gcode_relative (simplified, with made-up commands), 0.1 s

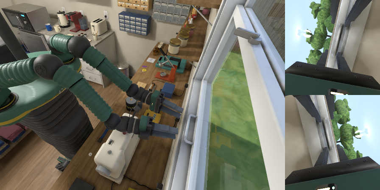R 833 -32 1365, 98 20 -4, 4 0 100, 32. L 833 82 1366, 99 -15 -3, -3 0 -100, 32. Base. Camera 797 -345 1877, -23 65 -72, 93 37 4

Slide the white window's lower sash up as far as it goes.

T1 G91 G1 X7.5 Y1.4 Z-0.6
T2 G91 G1 X7.3 Y-1.4 Z-0.5
